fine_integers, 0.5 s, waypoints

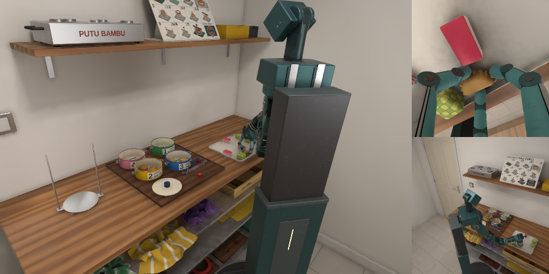R 532 -87 23, 0 0 -100, -50 -86 0, 34, tips 0 -25 153, 21 12 153, -23 13 153. Base. Camera -792 465 760, 89 -19 -42, -19 -98 4
53218,-8671,2316,-30295,8196,19,3403,0,-2467,15283,2141,1236,15272,-2300,1328,15252,0,0,0

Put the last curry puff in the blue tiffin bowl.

53218,-8668,2324,-30296,8197,19,1484,0,-1997,15153,1448,888,15112,-1884,1126,15116,0,0,1
